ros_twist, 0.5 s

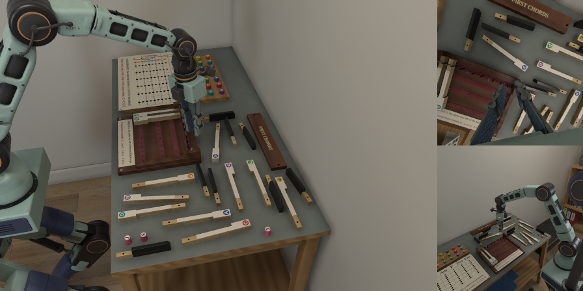R 564 115 125, 6 0 -100, 60 -80 4, 25. Base. Camera 458 -790 839, 15 74 -66, 98 -21 -1

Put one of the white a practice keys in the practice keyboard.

twist: {linear: {x: 0.153, y: 0.132, z: -0.063}, angular: {x: -0.04, y: 0.11, z: 1.17}}
gripper: {position: 0.025}
cmd_vel: {linear: {x: 0.000, y: 0.000}, angular: {z: 0.000}}
